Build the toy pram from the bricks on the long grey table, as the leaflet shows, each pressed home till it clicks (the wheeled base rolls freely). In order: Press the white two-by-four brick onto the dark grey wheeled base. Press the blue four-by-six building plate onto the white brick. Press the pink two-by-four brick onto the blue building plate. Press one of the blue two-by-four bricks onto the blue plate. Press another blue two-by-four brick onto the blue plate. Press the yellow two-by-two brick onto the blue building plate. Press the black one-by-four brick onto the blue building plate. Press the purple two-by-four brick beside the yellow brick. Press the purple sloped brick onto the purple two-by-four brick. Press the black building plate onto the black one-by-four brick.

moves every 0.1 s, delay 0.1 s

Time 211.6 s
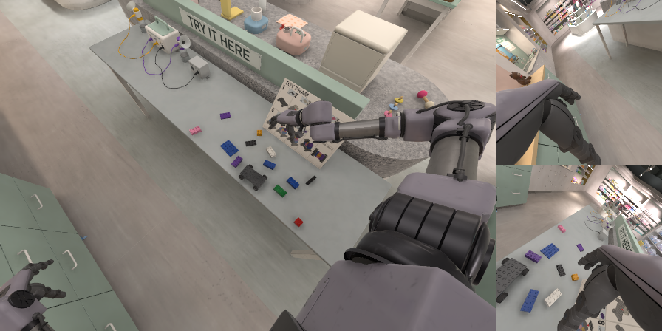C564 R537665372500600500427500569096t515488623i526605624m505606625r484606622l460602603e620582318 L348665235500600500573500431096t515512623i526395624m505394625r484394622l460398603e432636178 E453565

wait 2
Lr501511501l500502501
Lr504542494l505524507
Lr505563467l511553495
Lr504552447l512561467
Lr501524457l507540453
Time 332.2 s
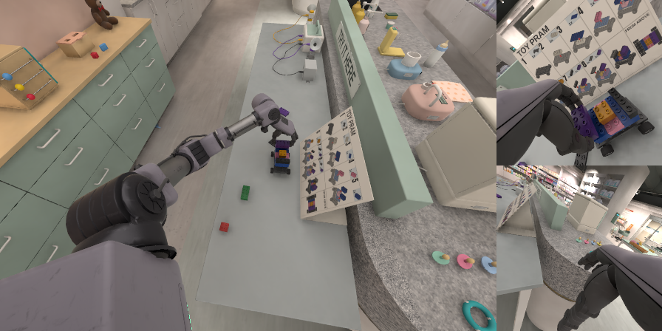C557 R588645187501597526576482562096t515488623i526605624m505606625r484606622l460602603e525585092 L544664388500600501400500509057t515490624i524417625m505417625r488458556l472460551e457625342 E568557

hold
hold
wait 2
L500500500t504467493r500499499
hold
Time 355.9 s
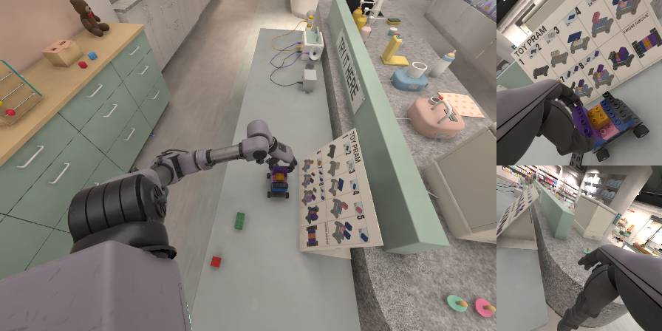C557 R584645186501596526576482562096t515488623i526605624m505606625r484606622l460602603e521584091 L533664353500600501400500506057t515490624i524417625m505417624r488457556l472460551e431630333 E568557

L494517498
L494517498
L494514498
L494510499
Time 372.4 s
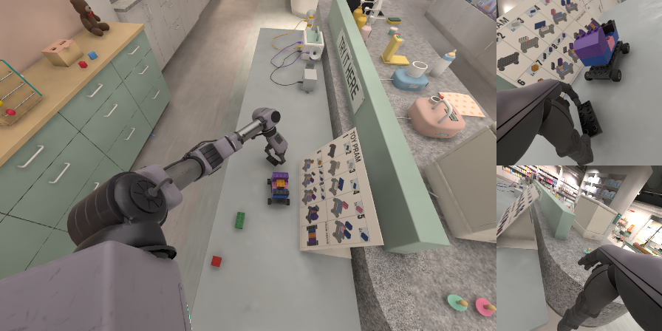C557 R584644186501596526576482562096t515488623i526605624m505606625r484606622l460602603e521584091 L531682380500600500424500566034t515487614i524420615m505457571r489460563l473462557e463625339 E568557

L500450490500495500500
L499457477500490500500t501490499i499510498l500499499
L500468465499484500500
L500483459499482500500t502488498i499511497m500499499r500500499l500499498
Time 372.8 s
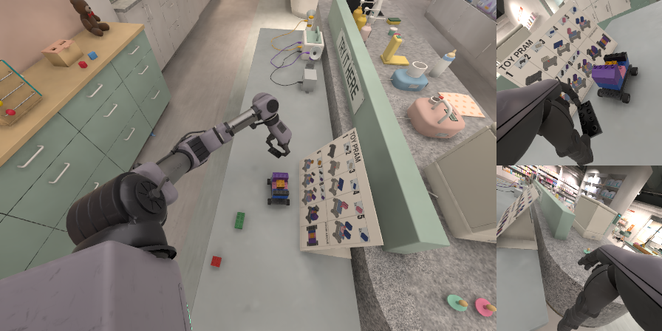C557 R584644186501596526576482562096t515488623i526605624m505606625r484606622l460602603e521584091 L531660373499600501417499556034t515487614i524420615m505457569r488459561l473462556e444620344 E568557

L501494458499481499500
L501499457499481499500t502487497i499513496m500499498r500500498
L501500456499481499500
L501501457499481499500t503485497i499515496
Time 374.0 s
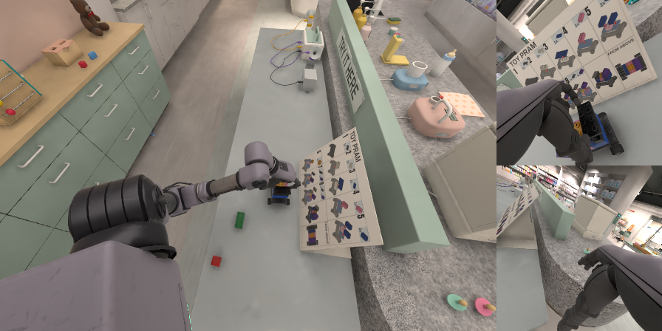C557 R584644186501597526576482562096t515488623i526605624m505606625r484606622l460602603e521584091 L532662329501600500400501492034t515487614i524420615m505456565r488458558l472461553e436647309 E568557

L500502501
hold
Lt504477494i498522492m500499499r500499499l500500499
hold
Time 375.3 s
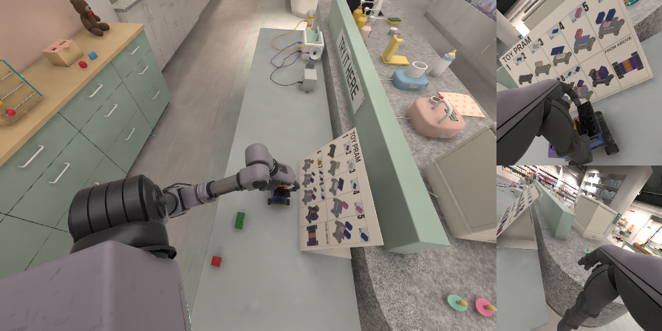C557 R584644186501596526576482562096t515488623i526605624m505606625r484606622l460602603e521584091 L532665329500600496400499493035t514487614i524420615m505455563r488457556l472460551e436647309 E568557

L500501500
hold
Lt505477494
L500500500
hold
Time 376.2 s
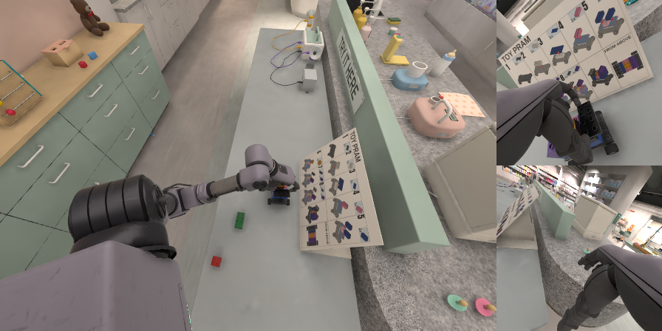C557 R584644186501596526576482562096t515488623i526605624m505606625r484606622l460602603e521584091 L531666329500600496400500493035t514487614i524420615m505455563r488457556l472460551e435647309 E568557

hold
hold
L498504499
L499502499
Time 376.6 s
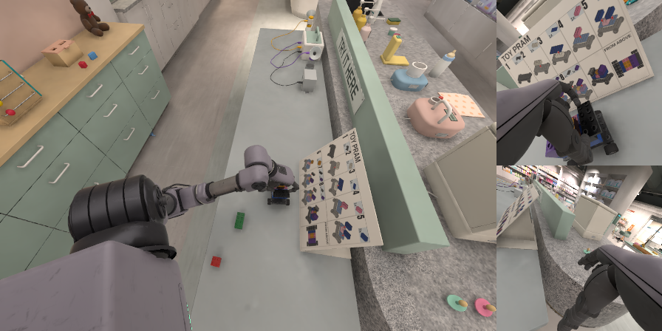C557 R584645186501596526576482562096t515488623i526605624m505606625r484606622l460602603e521584091 L531666329501600496400500493035t515487613i524419614m505455563r488457556l472460551e434647309 E568557

L499501499
hold
hold
L499500500t504483496i498518495
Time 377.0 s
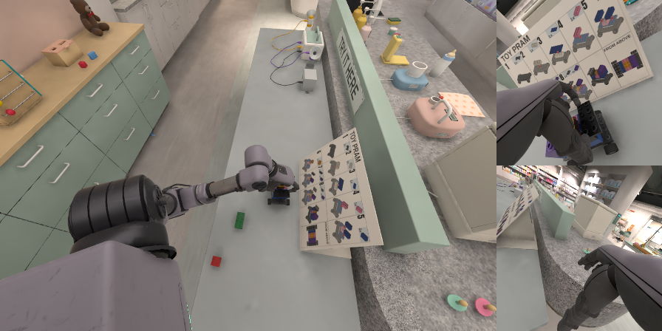C557 R584644186501596526576482562096t515488623i526605624m505606625r484606622l460602603e521584091 L531666329500600496400500493035t515487613i524419614m505455563r488457556l472460551e435647309 E568557

L499499500t501494499i499506499
Lt500500501i500500501
L500497500t500501501i500499501
L500496500t500501502i500498502
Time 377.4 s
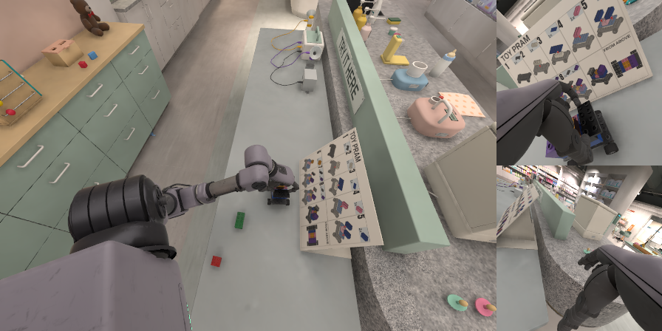C557 R584644186501596526576482562096t515488623i526605624m505606625r484606622l460602603e521584091 L531666329500600496400500493035t515487614i524419615m505455563r488457556l472460551e435647309 E568557

L500494500t500502503i500498503
L500485500t500504505i500496505m500501504r500501503l500501503
L500475501t500507509i500493509m500500506r500502506l500501504
L501463506t500507507i500495507m500500506r500503507l500501504
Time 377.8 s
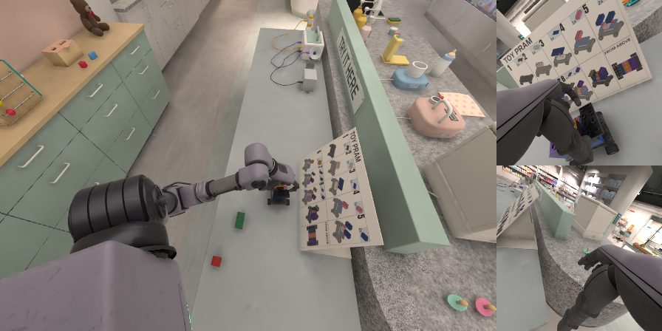C557 R584644186501596526576482562096t515488623i526605624m505606625r484606622l460602603e521584091 L531661329500600496400499493040t515491618i524415620m505455565r488458558l472461552e435645313 E568557

L502456513i500496504m500500506r500502506l500501505
L504462527t501502501i500498501m500501505r500501504
L505473537t500502500l500501503
L504483534t500502500m500501502l500501502
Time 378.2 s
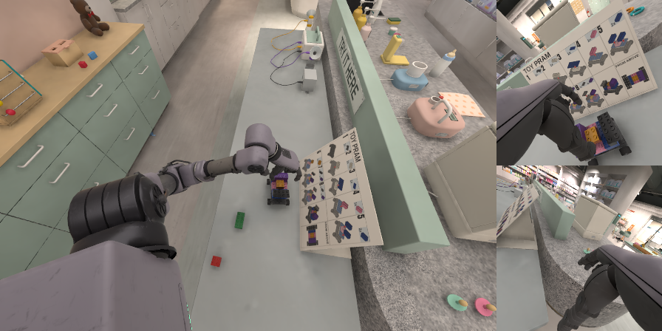C557 R584644186501596526576482562096t515488623i526605624m505606625r484606622l460602603e521584091 L532645337499600496400499493049t515496624i525409626m505456573r489460565l473462558e434628335 E568557

L503490525t500502500r500500501
L502496513
hold
hold
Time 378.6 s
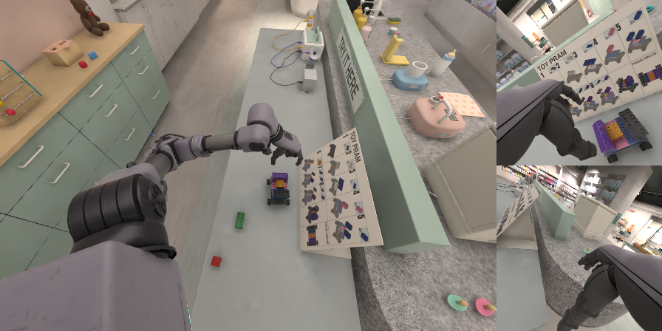C557 R584644186501596526576482562096t515488623i526605624m505606625r484606622l460602603e521584091 L533641346499600495400499493051t515498624i525408626m505456574r489460566l473463559e433621342 E568557

hold
hold
hold
hold
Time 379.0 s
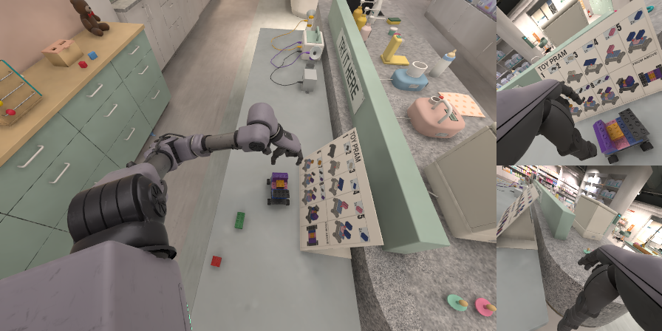C557 R584644186501596526576482562096t515488623i526605624m505606625r484606622l460602603e521584091 L533641346500600496400499493051t515499624i525408626m505456574r489460566l473463559e433621342 E568557

hold
hold
hold
hold
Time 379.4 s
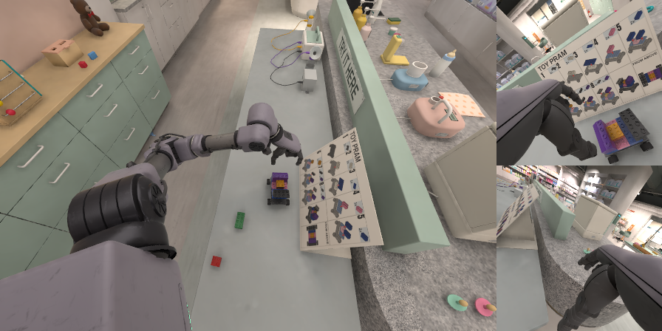C557 R584644186501596526576482562096t515488623i526605624m505606625r484606622l460602603e521584091 L533641346500600496400499493051t515499624i525408626m505456574r489460566l473463559e433621342 E568557

done
